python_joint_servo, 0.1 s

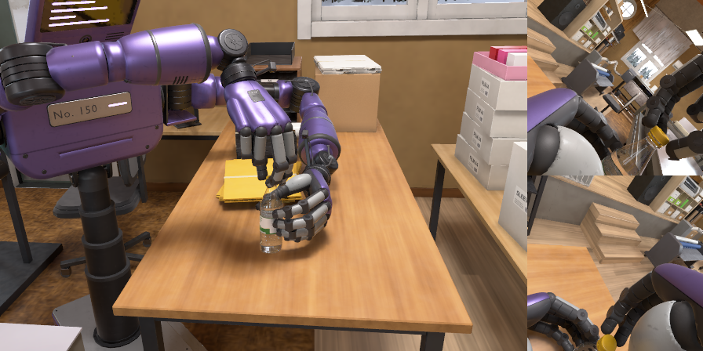R joints 118 -10 -94 71 -102 89 -91, 761 224 1164, 0 0 -100, 99 -14 0, 23, tips 18 58 216, 43 110 219, 11 105 220, -18 75 98, -39 73 89. L joints 84 66 -99 105 25 21 139, 764 229 1059, -8 -99 -10, -100 8 0, 49, tips 27 -43 217, 36 -117 219, 7 -118 219, -22 -118 212, -48 -115 191. Torso joints 417. Camera 1604 -467 1616, -72 57 -39, 63 78 -2
right.servo_j([2.067, -0.181, -1.640, 1.239, -1.786, 1.560, -1.591])
right.gripper.move(0.023)
right.move_thumb(0.018, 0.058, 0.216)
right.move_index(0.043, 0.110, 0.219)
right.move_middle(0.011, 0.105, 0.220)
right.move_ring(-0.018, 0.075, 0.098)
right.move_little(-0.039, 0.073, 0.089)
left.servo_j([1.458, 1.160, -1.723, 1.836, 0.432, 0.365, 2.430])
left.gripper.move(0.049)
left.move_thumb(0.027, -0.043, 0.217)
left.move_index(0.036, -0.117, 0.219)
left.move_middle(0.007, -0.118, 0.219)
left.move_ring(-0.022, -0.118, 0.212)
left.move_little(-0.048, -0.115, 0.191)
torso.move(0.417)

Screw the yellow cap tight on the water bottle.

right.servo_j([2.092, -0.162, -1.623, 1.256, -1.781, 1.562, -1.597])
right.gripper.move(0.045)
right.move_thumb(0.023, 0.044, 0.217)
right.move_index(0.042, 0.123, 0.220)
right.move_middle(0.011, 0.120, 0.219)
right.move_ring(-0.018, 0.072, 0.105)
right.move_little(-0.037, 0.070, 0.094)
left.servo_j([1.458, 1.162, -1.723, 1.841, 0.433, 0.357, 2.429])
left.gripper.move(0.048)
left.move_thumb(0.027, -0.042, 0.217)
left.move_index(0.036, -0.118, 0.219)
left.move_middle(0.007, -0.119, 0.219)
left.move_ring(-0.022, -0.119, 0.212)
left.move_little(-0.048, -0.116, 0.191)
